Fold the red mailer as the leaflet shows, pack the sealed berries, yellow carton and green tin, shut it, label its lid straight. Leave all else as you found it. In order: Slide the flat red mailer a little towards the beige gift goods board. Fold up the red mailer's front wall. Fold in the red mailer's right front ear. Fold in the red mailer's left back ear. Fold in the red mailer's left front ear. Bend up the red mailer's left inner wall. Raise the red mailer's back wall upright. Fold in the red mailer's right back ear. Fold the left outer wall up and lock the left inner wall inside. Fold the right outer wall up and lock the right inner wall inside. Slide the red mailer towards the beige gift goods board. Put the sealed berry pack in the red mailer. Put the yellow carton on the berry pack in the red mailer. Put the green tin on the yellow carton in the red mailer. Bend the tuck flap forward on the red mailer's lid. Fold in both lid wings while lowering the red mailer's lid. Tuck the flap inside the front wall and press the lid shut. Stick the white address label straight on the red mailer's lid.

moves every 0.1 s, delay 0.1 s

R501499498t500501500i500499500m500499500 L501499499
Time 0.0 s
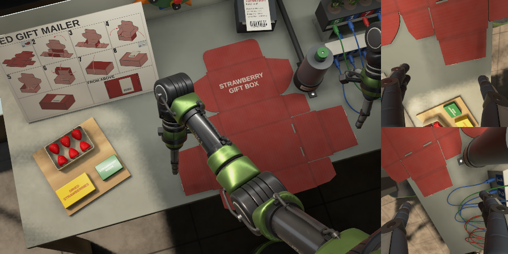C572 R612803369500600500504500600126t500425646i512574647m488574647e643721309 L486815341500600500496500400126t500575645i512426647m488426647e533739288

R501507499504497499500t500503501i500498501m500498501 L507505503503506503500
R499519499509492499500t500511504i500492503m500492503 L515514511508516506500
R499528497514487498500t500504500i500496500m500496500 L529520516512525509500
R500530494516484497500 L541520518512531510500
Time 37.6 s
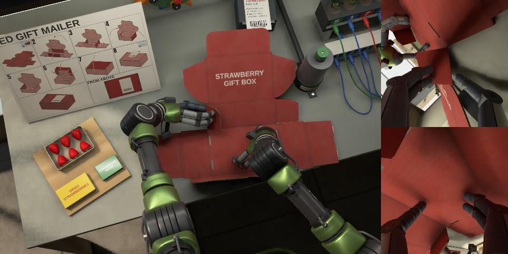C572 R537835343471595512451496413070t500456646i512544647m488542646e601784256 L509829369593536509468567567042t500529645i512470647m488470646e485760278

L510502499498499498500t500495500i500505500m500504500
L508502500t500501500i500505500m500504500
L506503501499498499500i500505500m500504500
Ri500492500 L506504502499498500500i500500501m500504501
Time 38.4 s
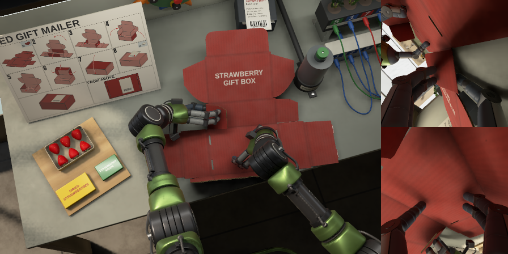C572 R537835343471595512451496413070t500456645i512544647m488542646e601784256 L514831369594534511467570563033t500528646i512477647m488479646e487761278

Lt500494499
hold
Lt500495499i500506499m500503500
Lt500495499i500506499m500504500
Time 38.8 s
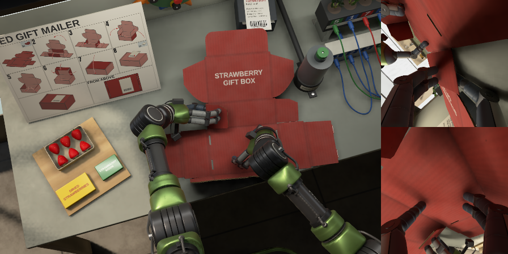C572 R537835343471595512451496413070t500455645i512543646m488542646e601784256 L514832370593534512466571562025t500523645i512480646m488482646e487761278

Rt500497500 Lt500494498i500507498m500504499
Rt500497500 Lt500493498i500507498m500505499
Rt500497501 Lt500493498i500507498m500505498
hold
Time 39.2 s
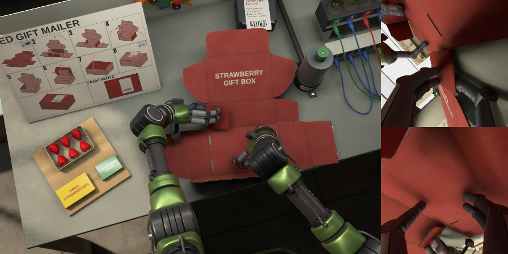C572 R537835343471595512451496413070t500455645i512543646m488542646e601784256 L514831370593534512466571562015t500518643i512485645m488487645e487761278

Lt500494498i500506498m500504499
Rt500497501 L501501500t500493498i500507498m500504499
Ri500491501 Lm500504499
L500501501t500497500i500503500m500502500
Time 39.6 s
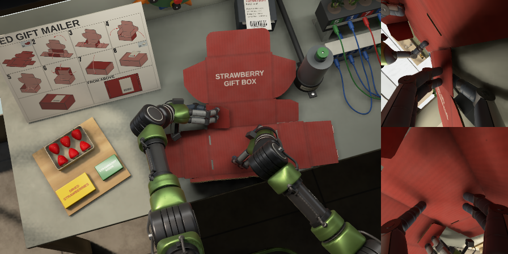C572 R537835343471595512450496413070t500456646i512543646m488542646e601784256 L514832370593534512466571562008t500514643i512489644m488490644e488761278

Lt500500501i500501501m500500501
Lt500502501i500500501m500499501
Ri500491500 L501501500t500502501
Lt500502501m500498501
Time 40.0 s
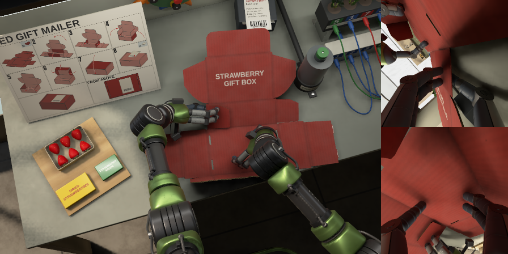C572 R537835343471595512451496413070t500456646i512543647m488542646e601784256 L514832370593534512466571562008t500515644i512489646m488490645e487761279

Li500500501
L501499499i500500501m500499500
L500498499500501500500t500499499i500500499m500501499
L499497498501502500500t500500499i500499499m500500499
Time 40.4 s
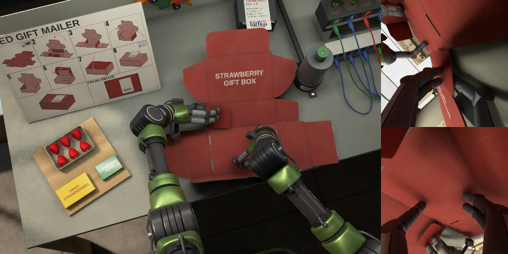C572 R537835343471595512450496413070t500456646i512543647m488542646e601784256 L514832370593534512466571562011t500517645i512489646m488489645e487761278

L498496498501502499500t500498499i500500499m500501500
Rt500497500 L496496498501502499500t500500499i500499500m500499500
L495497499501502499500t500501499i500499500m500498500
L494497500501502500500t500511501i500486501m500485501
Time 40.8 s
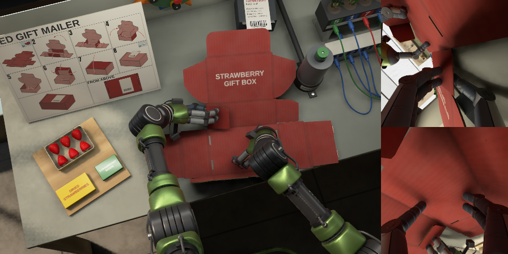C572 R537835343471595512450496413070t500456646i512543647m488542646e601784256 L513831369594533510468570564012t500518644i512487646m488489645e487761278

Ri500491500 L494498501502502501500t500507501i500493501m500489502
L492498502502501502500t500512501i500488500m500482501
L490498502502501503500t500502501i500495500m500492501
L483498503502501504500t500506500i500489500m500492500
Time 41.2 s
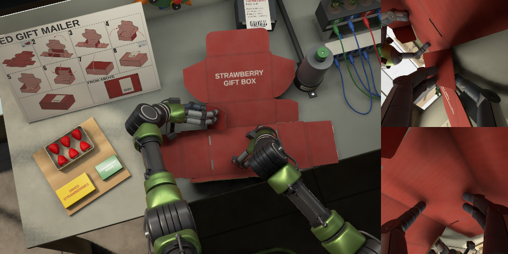C572 R537835343471595512451496413070t500455645i512543647m488542646e601784256 L511830369594534509469569566033t500527645i512478647m488476646e486760279

L476497503503501505500t500503500i500490500m500497500
Rt500498501 L465495498504500505500i500494500
L456493489503500505500i500499500m500499500
L460492480502497507500
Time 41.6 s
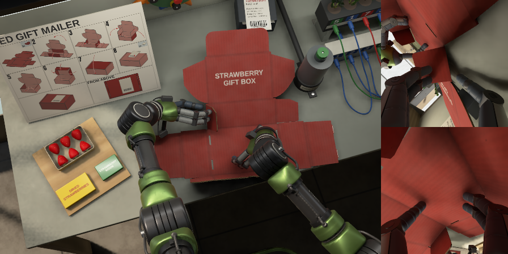C572 R537835343471595512451496413070t500456645i512543647m488542646e601784256 L504829370592538509467565568047t500532645i512467646m488469646e483759280

L475490474501495509500
L492491469500492510500
L501490468500491511500
L503488463500488513500
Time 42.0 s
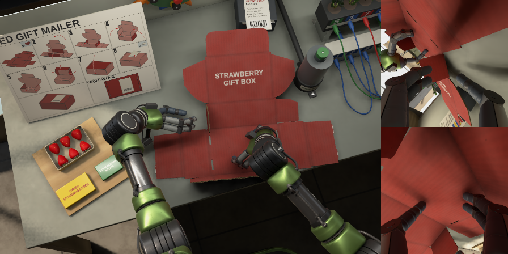C572 R537835343471595512450496413070t500456646i512543646m488542646e601784256 L493826363588546514458561567047t500532645i512468646m488469646e484769266

L503485454500486516500
L503483445499483519500t500501500
L504481439499482521500
L506481437498482521500
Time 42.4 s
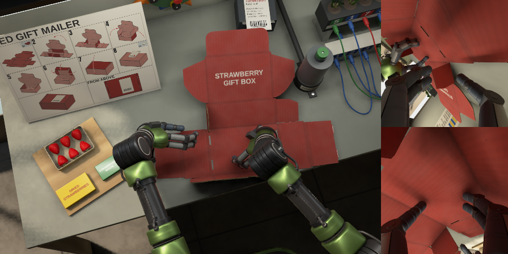C572 R537835343471595512450496413069t500456646i512543646m488542646e601784256 L494823349576560526438552559047t500532645i512468646m488469646e493780244

Ri500492500 L508483436498482521500
L510488436497482522500i500499500m500499500
L513496437497482523500
L519506441496480525500
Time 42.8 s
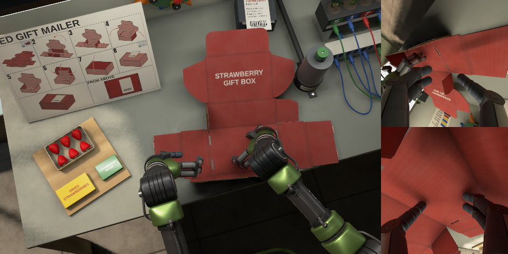C572 R537835343471595512450496413069t500456646i512543646m488542646e601784256 L495818328552576539417535543048t500533645i512468646m488469646e503785218

L528517447497479526500
L535524464499479525500
Rt500498500i500493501 L540530487502482521500
L534526510503487515500
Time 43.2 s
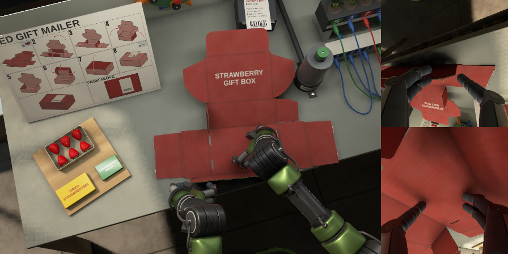C572 R537835343471595512450496413070t500456646i512542646m488542646e601784256 L502822310519588544403511521048t500533645i512468646m488468646e502782198

L522517526
L509508530501501503500t500502500i500499500m500498500
L502502526500512500500
Ri500494500 L500499519500522499500t500503500i500498500m500498500
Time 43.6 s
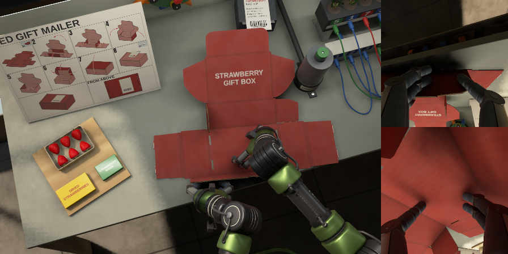C572 R537835343471595512450496413070t500456645i512542647m488542646e601784256 L510828315503588548401497511049t500533645i512467646m488468646e499784205

L500498515501529499500m500498500
L501497513501533498500
L503497513502534498500
L505497513502534497500t500497500i500502500m500502500
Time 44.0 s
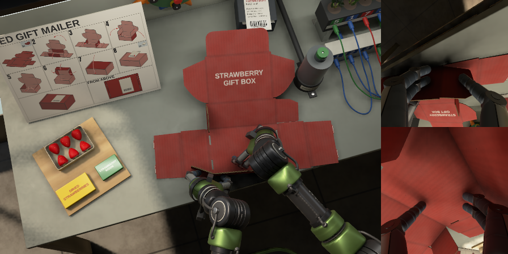C572 R537835343471595512450496413070t500455645i512542646m488542646e601784256 L510828320517588545407498538054t500536645i512466646m488466646e501784205

L507496513502534497500t500492499i500506499m500506499
Ri500495501 L508496511501533497500t500486497i500510498m500511498
Rt500499501 L510496509501530497500t500480495i500514497m500515497
L510496507500526497500
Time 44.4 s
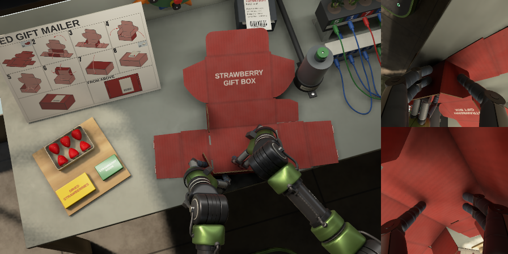C572 R537835343471595512450496413070t500456645i512542646m488542646e601784256 L513827324535586536428500569044t500531645i512471646m488469646e503784206

L509497505499520497500t500486496i500511498m500514497
L508497503499516498500t500491499i500508500m500513498
L507498502498514498500t500497501i500504501m500508500
L508498501498512498500
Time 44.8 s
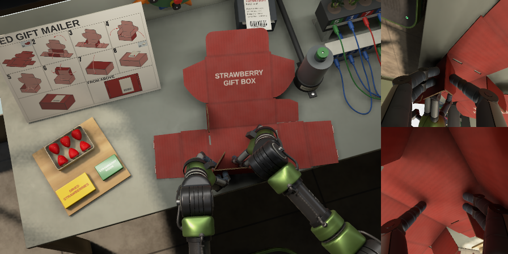C572 R537835343471595512450496413069t500456646i512543647m488542646e601784256 L516826325546585524450503586016t500516642i512485644m488480645e504784211

L508498501498511498500t500500501
L507499500497510499500t500500501i500500501
L507500500497510499500t500501501i500499501m500503500
L506500499496509499500t500496500i500502500m500505499
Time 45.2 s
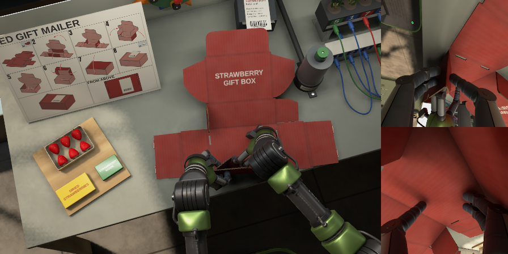C572 R537835343471595512450496413069t500456646i512543647m488542646e601784256 L517825325550585517460505592017t500517643i512485645m488482645e503785214

L506500499496509499500t500492497i500505498m500507498
Ri500495500m500501500 L506500498496508500500t500486495i500508497m500511497
L507500498495508500500t500486494i500508497m500511496
L507500497495508500500t500485494i500507498m500513495
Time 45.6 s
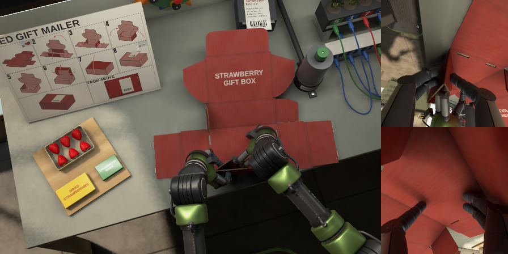C572 R537835343471595512451496413070t500456646i512543647m488543646e601784256 L518825325551585509469508595014t500517644i512488644m488483646e503785218

Ri500496501m500500501 L508500497495508499500
L508500496495507499500
Li500507497
Rt500498500
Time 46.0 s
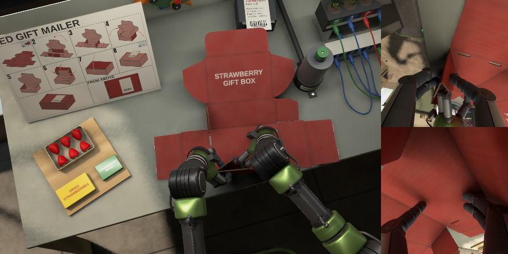C572 R537835343471595512452496413070t500456646i512543647m488544647e602784256 L519825324551586502477512597013t500517643i512489644m488484646e503785222

Li500508497
Ri500496500m500498500
hold
Ri500497500
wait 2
L506501498500500499500
L506501499500498499500
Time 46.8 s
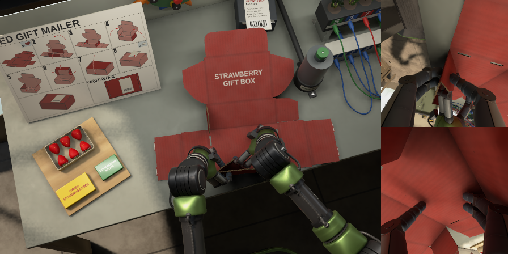C572 R537835343470595511452496412070t500456645i512543646m488543647e602784256 L519825324551586500479513597013t500517643i512489645m488484646e503785222

Rt500498501m500499501 L505501500501497499500
L505501500501496499500
L504501500501495499500
Rt500499501i500498501 L503501500501495499500t500489497i500506498m500509497
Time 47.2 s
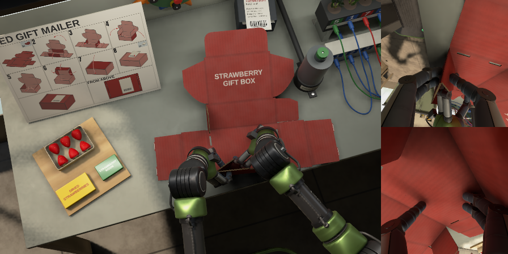C572 R537835343471595512452496412070t500456645i512542646m488542647e602784256 L519825324552586503476511596013t500516643i512489645m488484645e503785221

L502502500501495499500t500496499i500502499m500503499
Rm500501500 L501502500502495500500t500501500i500499500m500499500
Rm500501499 L500502500502495500500t500502500i500498500m500498500
L499502500502495500500t500500499i500499500m500501500
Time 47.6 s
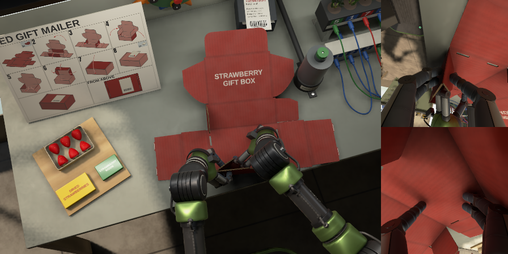C572 R537835343471595512452496413069t500456646i512542646m488541647e601784256 L519825325552585507471510595015t500517644i512488644m488483646e503785219

Rm500502499 L497502499501494500500t500501500i500499500m500500499
L496503498502493500500t500504500i500496500m500497500
Ri500498501m500501500 L494503497502491500500t500509501i500490501m500493500
Ri500499501 L493503496502490501500t500509501m500494500
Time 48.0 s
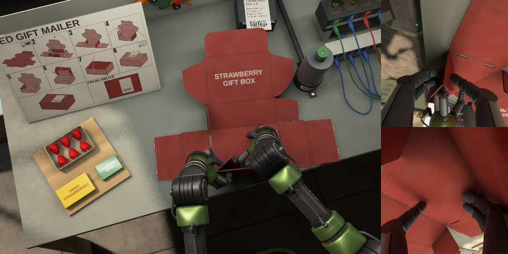C572 R537835343471595512451496413069t500456646i512542646m488543646e601784256 L518825325552585513465507593020t500520644i512486645m488480646e503785216

L491501495502488501500t500512501i500489501m500491500
L490501494502488502500t500511501i500492501m500492500
L488501492502487502500t500509501i500492501
L485501490501486502500t500503501i500494501
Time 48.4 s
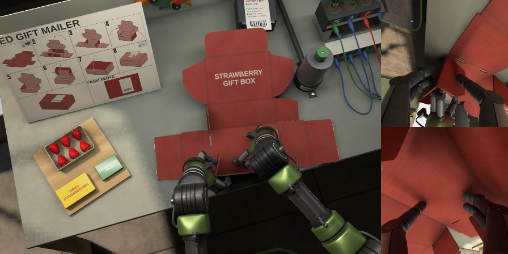C572 R537835343472595512451496413070t500456646i512543646m488543646e601784256 L516826323549585521453505588044t500533645i512474646m488470646e504784211

L479504486494485501500t500499500
Rt500498500 L472506485486483500500t500497500i500497500
Ri500499502 L466508489479481498500t500498500
Ri500500502 L462508496476479496500i500498500m500499500
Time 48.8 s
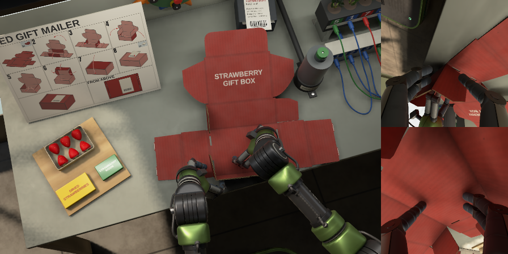C572 R537835343471595512451496413070t500456646i512542646m488543646e601784256 L509827319544586525440508579051t500535645i512468647m488467646e504784207

L460506506475477494500
L459503514476475494500t500501500i500498500m500499500
L458501522478473494500i500499500
Ri500501501 L459499527479472494500t500502500i500498500m500498500
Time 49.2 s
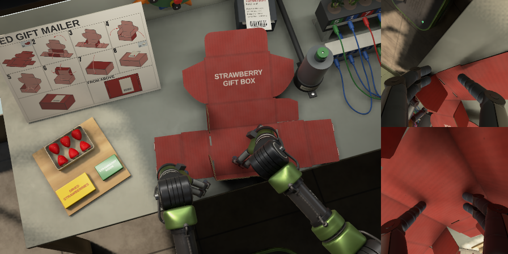C572 R537835343471595511451495413070t500456645i512542647m488543646e601784256 L497829319544589512423530557051t500534646i512467647m488467646e503785219

L459499532480471494500
L460498534481471494500
Ri500501501 L460498536481470495500
L462498535483472495500
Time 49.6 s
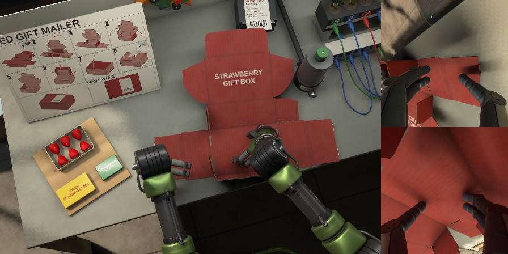C572 R537835343471595511451495413070t500456645i512542647m488543646e601784256 L483829329548588507413545521054t500536646i512465647m488465646e497782240

Ri500501501 L473498526487480497500
L485499514493489499500
Rt500498501i500502501
hold
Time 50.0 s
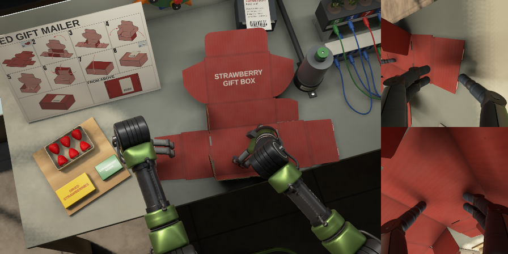C572 R537835343472595511451496413070t500456645i512543647m488543646e601784256 L474829338550586505414550491054t500536646i512465647m488465646e490776256

hold
hold
L503508498500499500500
L504514497500498500500
